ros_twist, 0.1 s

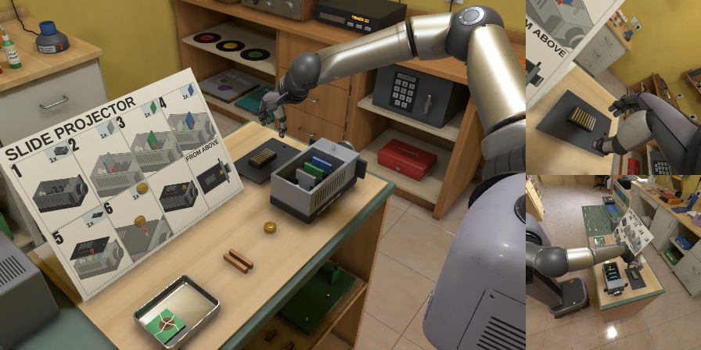R 589 -316 933, 1 -2 -100, 93 -37 1, 50, tips 12 8 104, 20 70 105, 5 71 105, -8 34 55. Base. Camera 101 423 1483, 45 -65 -62, -82 -57 0

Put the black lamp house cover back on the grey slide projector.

twist: {linear: {x: 0.061, y: -0.014, z: -0.127}, angular: {x: 0.05, y: 0.05, z: 0.53}}
gripper: {position: 0.050}
thumb: {thumb_x: 0.000, thumb_y: 0.000, thumb_z: 0.000}
index: {index_x: 0.000, index_y: 0.000, index_z: 0.000}
middle: {middle_x: 0.000, middle_y: 0.000, middle_z: 0.000}
ring: {ring_x: 0.000, ring_y: 0.000, ring_z: 0.000}
cmd_vel: {linear: {x: 0.000, y: 0.000}, angular: {z: 0.00}}
